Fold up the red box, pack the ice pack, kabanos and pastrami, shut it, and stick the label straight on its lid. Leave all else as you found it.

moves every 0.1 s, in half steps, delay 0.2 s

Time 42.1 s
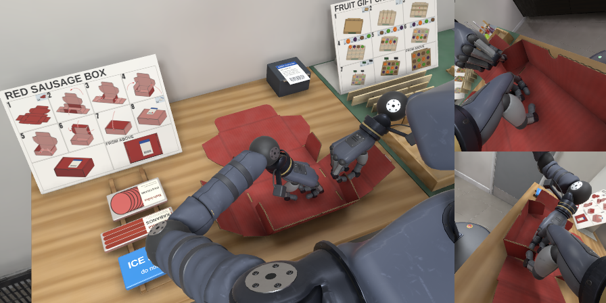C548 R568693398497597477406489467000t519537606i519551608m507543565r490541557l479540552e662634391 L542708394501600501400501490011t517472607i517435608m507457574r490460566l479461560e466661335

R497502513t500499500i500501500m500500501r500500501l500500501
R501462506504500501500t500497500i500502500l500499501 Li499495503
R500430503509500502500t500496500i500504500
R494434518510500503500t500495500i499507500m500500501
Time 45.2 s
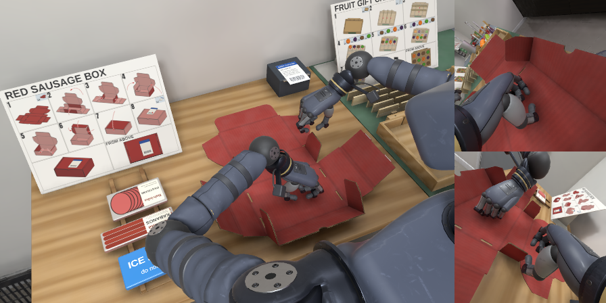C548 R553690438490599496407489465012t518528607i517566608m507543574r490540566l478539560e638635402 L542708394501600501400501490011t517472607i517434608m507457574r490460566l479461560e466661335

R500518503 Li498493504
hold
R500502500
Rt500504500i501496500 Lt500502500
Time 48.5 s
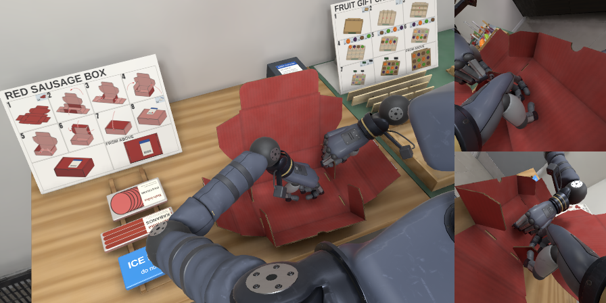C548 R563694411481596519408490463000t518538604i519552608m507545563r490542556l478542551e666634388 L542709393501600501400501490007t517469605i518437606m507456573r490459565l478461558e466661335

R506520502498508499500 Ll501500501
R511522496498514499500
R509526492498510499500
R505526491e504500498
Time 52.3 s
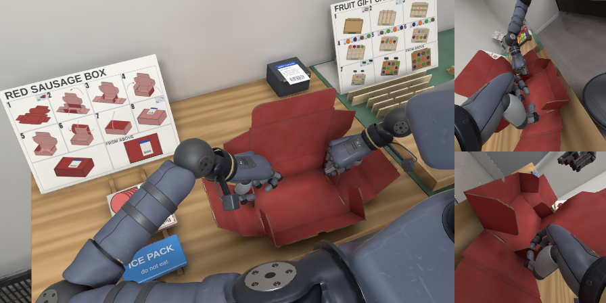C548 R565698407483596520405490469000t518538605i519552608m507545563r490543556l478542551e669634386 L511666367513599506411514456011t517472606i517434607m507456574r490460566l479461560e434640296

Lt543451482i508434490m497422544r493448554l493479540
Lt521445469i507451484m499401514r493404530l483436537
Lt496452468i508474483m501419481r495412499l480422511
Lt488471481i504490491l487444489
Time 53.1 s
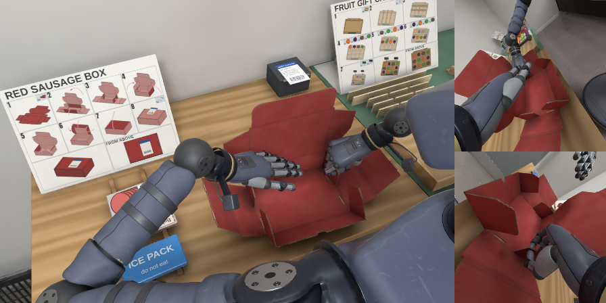C548 R565698407483596520405490469000t518538605i519552608m507545563r490543556l478542551e669634386 L512666367513599506411514456030t558397574i526356597m504347603r483362604l460383590e434640297

L524544501531490489500r500498498l500499499
L526546500533488488500t501500500
L527548501534488486500
L527548501536488487500t499500500
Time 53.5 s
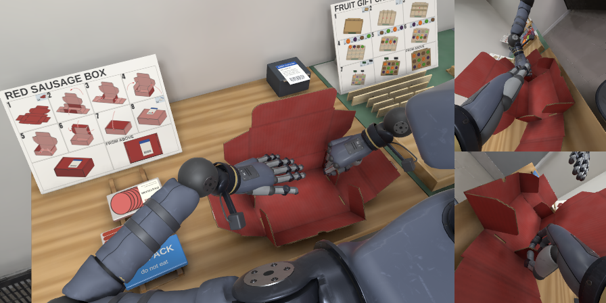C548 R565698407483596520405490469000t518538605i519552608m507545563r490543556l478542551e669634386 L515672368517596521414525455029t556396574i526356597m504347602r482355597l460377585e435642289

L527548501536490487500t497499500
L527548501536490487500t496499500
L522550507530490491500t499500500
L514554514522492492500
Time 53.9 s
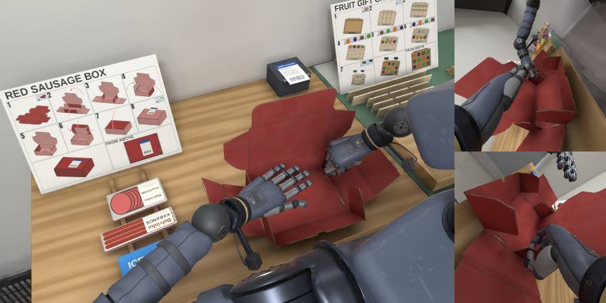C548 R565698407483596520405489469000t518538605i519552608m507545563r490543556l478542551e669634386 L521682369524585546422545457029t556396574i526356597m504347602r482355597l460377585e437648278

L504556524514496496500
L496556528507498498500t501500500
L492542529496498499500
L492522527484500495500
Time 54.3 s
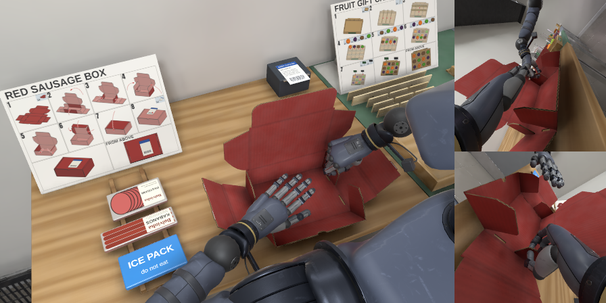C548 R565698407483596520405490469000t518538605i519552608m507545563r490543556l478542551e668634386 L524694373526574563428558462029t555396574i526356597m504347602r482355597l460377585e444658276

L491510524475500493500
L490510525473500492500
Rt503518488i504482487 L493514525473500492500
L492518527471500492500
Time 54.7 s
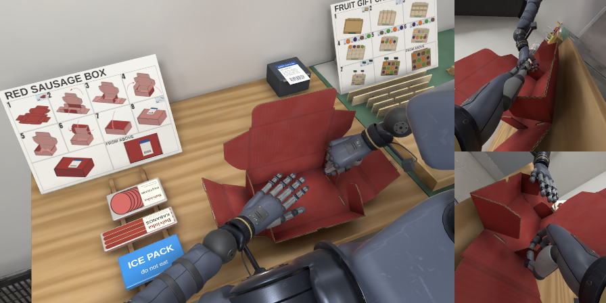C548 R565698407483596520405490469000t518538605i519552608m507545563r490543556l478542551e668634386 L523699378528580553430555454029t555396574i526356597m504347602r482355597l460377585e441655286

L493522525469500491500
L490524525470500489500
L494526521472500491500
L495526516473500492500
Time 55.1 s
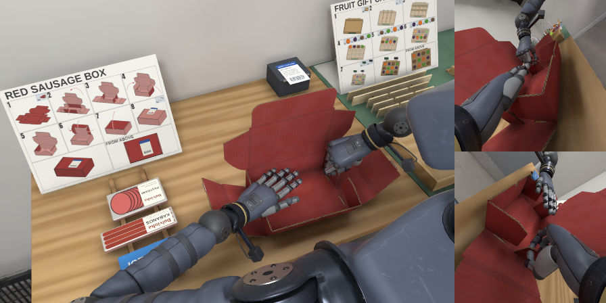C548 R565698407483596520405490469000t518538605i519552608m507545563r490543556l478542551e668634386 L522702382533587537433549444029t555396574i526356597m504347602r482355597l460377585e438649296

L500522510481502492500
L502516504
L501512498
hold
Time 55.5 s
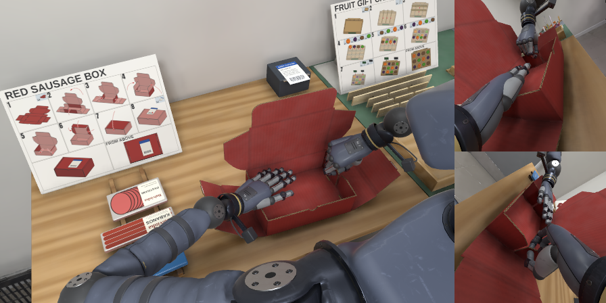C548 R565698407483596520405490469000t518538605i519552608m507545563r490543556l478542551e668634386 L520706386538590520436541435029t555396574i526356597m504347602r482355597l460377585e439648303

hold
hold
Rt502510494i502490494
Rt500500501i500499500
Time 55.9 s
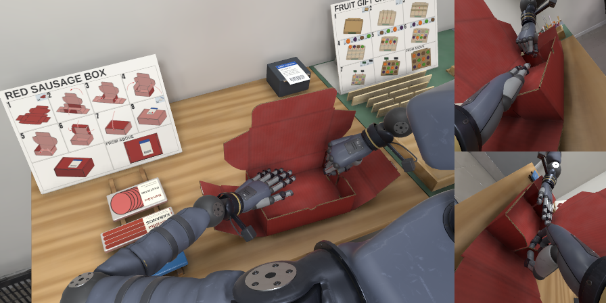C548 R565698407483596520405489469000t518538605i519552608m507545563r490543556l478542551e668634386 L520707386538591519436541435029t555396574i526356597m504347602r482355597l460377585e439648303

Rt500498500i500501500 Lt501501501
Rt500497500i500503500
R500506503t500496500i500504500
Rt500492501i499511500m500499503r500499502l500499501
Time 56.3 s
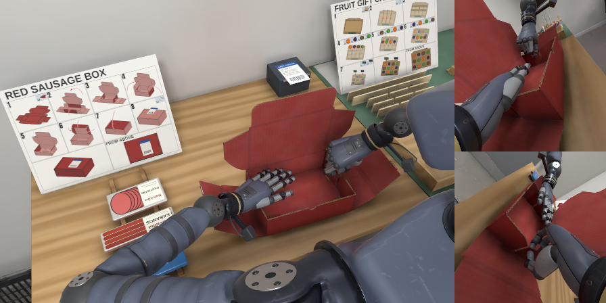C548 R565699407483596520405490469000t517537605i519553609m507546562r490543556l478542551e668634386 L520707386538591519436540435029t556396575i526356597m504347602r482355597l460377585e439648303

Rt500491501i499512499m500499504r500496503l500500503
Rt500495501i499509499m499498510r500499505l500499504 Lt499500500
Rm499497511r500499504 Lt499499500
Rm499500513r500501505l501498505
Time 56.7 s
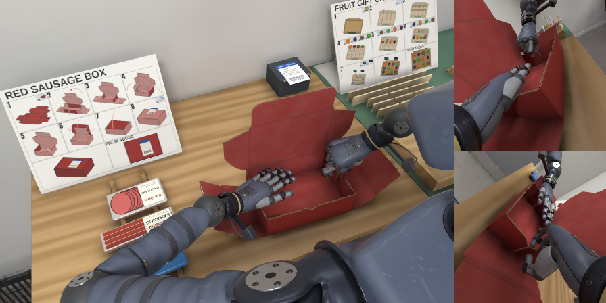C548 R565698407483596520405490469011t517528606i518564608m507545564r490541558l478541553e668634386 L520707386538591519435540435030t556397575i526356597m504347602r482355597l460377585e439648303

R501496506m500501511r500499505l501498503
R502472507m500503511l501499503
R504450508m500502507r500500502
R509438505497500500500m500500501r500500501l500500501
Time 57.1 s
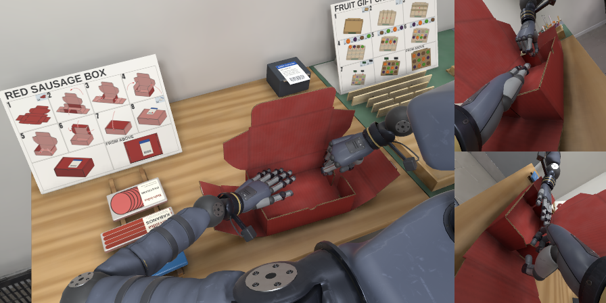C548 R565696407483596520405490469012t517528606i518567608m506543577r490540564l479539558e669634386 L520707386538591519435540435029t555396575i526356597m504347602r482355597l460377585e439648303

R520438503493500502500m500498497 Lt500500499
R535442504486498504500m500498496
R550446504481498505500m500499498
R565446505477498507500m500500498 Lt499499500
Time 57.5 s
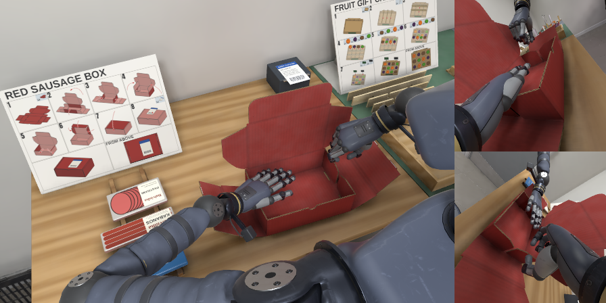C548 R569683408482597517406487470012t517528606i518567608m506543579r490540566l478539559e672629384 L520707386538591519436541435029t555396574i526356597m504347602r482355597l460377585e439648303

R570450504474498507500m500501497 Lt500500501
R568452505474496507500
R550464504479496507500 Lt501501501
R526482503
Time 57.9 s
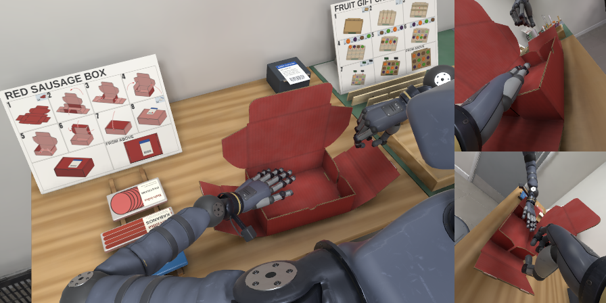C548 R583671408476597499407477471012t517528606i518567608m506543575r490540566l478539559e681624377 L520706386538591519435541435029t555396574i526356597m504347602r482355597l460377585e439648303

R509496502496500499500
hold
R499500502
hold
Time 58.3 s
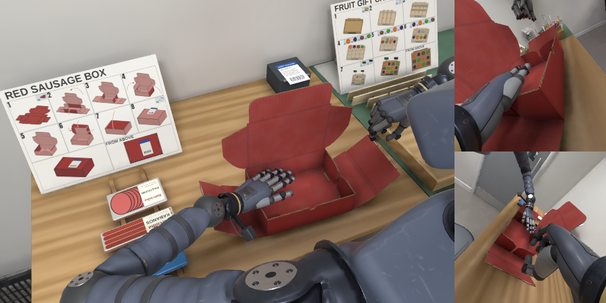C548 R589667408474596492408472472012t517528606i518567608m506544574r490540566l478539559e684622373 L520706386538591519435541435030t556396575i526356597m504347602r482355597l460377585e439648303

Lt499499500
Rt500499501i499501502m500500501
Rt501493509i499508511m500501512r500500503l501500501
Rt500482516i500523517m498512532r499502527l501498514 L502510497500500497500t496498500
Rt499469515i501530513m498541546r496528551l499510538 Lt495498500
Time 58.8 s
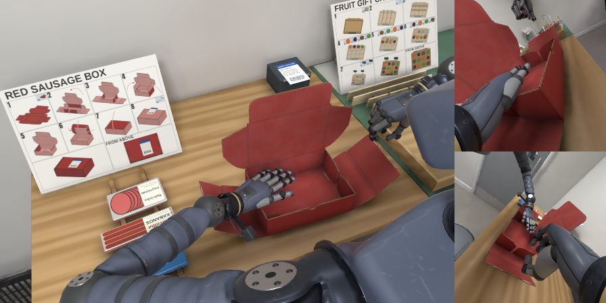C548 R589667408474596492408473472015t518526609i517569612m506543578r490540566l479539560e684622373 L520707386538591520435541435030t557396574i526356597m504347602r482355597l460377585e439648303

Rt500471508i504525505m498554537r496553550l493541546
Rt499478501m500544516r498562526l492562528 Lt499500500
Rt498490499i503506500m500523502r501534506l495550506 Lt501501500l500501500
Rt498495499i501504499m500512499r501516498l499527493
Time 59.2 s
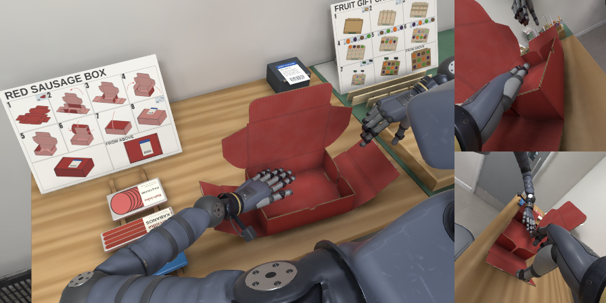C548 R589667408474596492408473472085t517495624i519601625m504588625r486577622l475562607e684622373 L520707386538591520436541435028t553395574i526356597m504347602r482355597l460377585e439648303

Rm500507500r500508499l500510495 Lt503501500
Rr500507499l500505497 Lt503501500
R506502502499500502500t499508501i500492500m500489500r500492499l500492504 Ll499499499
R517506508498500503500t499512501i500488500r500489500l500489505
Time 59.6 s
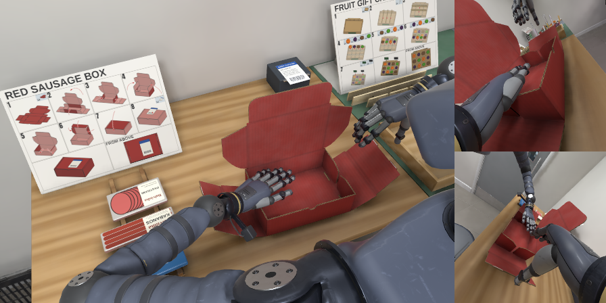C548 R589667408474596492408473472096t516488623i521604625m504606625r487605622l473600604e684622373 L520707386537591520436541435029t555396574i526356597m504347602r482355597l460378585e439648303

R525508510499500504500t500514501i500488500m500488500r500489500l500489504 Ll499499499
R527508511499500504500t500513500i500488500m500488500r500488500l500488502 Lt500500501l500499499
R527508511499500504500t500513500i500487500m500488500r500489500l500495500
R527508511498500503500t500512500i500489500m500488500r500489500l500496500
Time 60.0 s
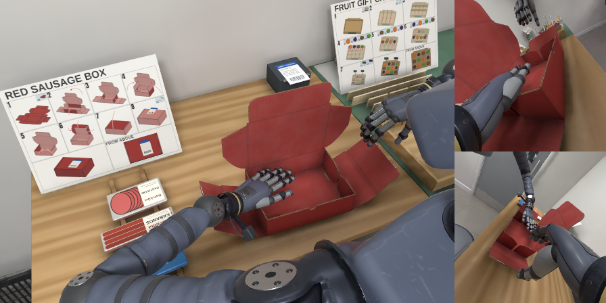C548 R593668409471595491409470472076t515501624i521591625m504593625r487594622l473589609e685621371 L520707386537591520436541435030t556396574i526356597m504347602r482355597l459377584e439648303

R525510510498500503500t500506500i500498500m500499500 Lt499500500l501500500
R525510510499500504500t501516498i500493499m500497499r500495500l500497500 Ll501501501
R527508511499500504500t500499500i500499500m500499500 Ll501501502
R527508511t501511499i500492500m500494500 Lt499500500
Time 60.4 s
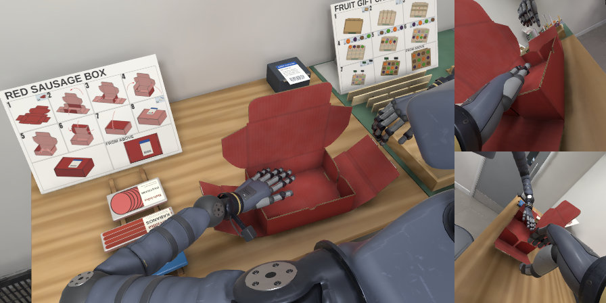C548 R599670411468594490410466473050t515516624i521579625m504582625r487581622l473582609e687621368 L520707386537591520436541435029t555396574i526356597m504347602r482355597l460377584e439648303

R527508511498500503500t500495501i500502501m500498501 Lt499499500l500501502
R525508510498500503500m500499500 Lt501500500l500501501
R525508510499500504500 Lt499499500
R525510510499500504500 Lt499500500
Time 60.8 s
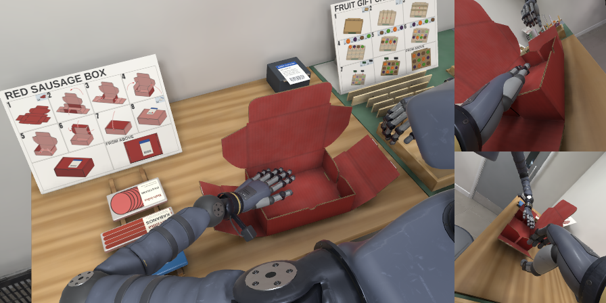C548 R605672413465593489411464473043t516519624i521576626m504578625r487579622l473581609e688620367 L520707386537591519436541435029t555396574i526356597m504347602r482355597l461378586e439648303

R519516508 Lt499500500l499499499
R509526505498500503500 Lt500501500
R500536503 Lt498499500
R494544501499498502500 Lt499500500
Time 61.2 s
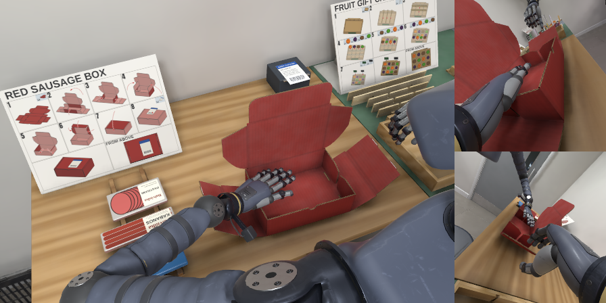C548 R610674414463592489412461473048t515515625i521578626m504578625r487579622l473581609e689620366 L520707386537591520436541435029t556396574i526356597m504347602r482355597l460377585e439648303

R490546497500498503500e491512511 Lt499500500
R490546497499500504500e491510511 Lt501500500
R477530494 Lt500499500
R456504488 Lt501500500l500500499
